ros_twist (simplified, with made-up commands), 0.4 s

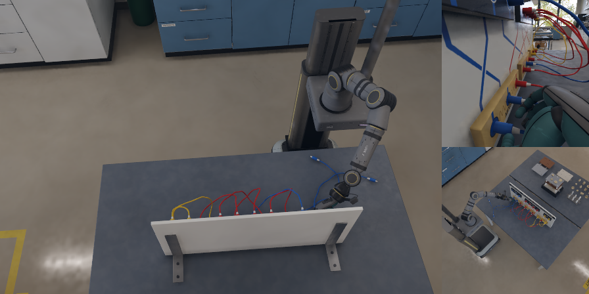R 664 -178 75, 73 -7 -68, -10 -100 0, 16, tips 14 20 90, 14 59 91, 5 37 65. Base. Camera 1235 -551 1574, -54 0 -84, 6 100 -3

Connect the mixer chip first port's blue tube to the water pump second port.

twist: {linear: {x: -0.061, y: 0.001, z: 0.068}, angular: {x: 0.00, y: 0.00, z: 0.00}}
gripper: {position: 0.016}
thumb: {thumb_x: 0.000, thumb_y: 0.000, thumb_z: 0.000}
index: {index_x: 0.000, index_y: 0.000, index_z: 0.000}
middle: {middle_x: 0.000, middle_y: -0.001, middle_z: -0.006}
cmd_vel: {linear: {x: 0.000, y: 0.000}, angular: {z: 0.000}}
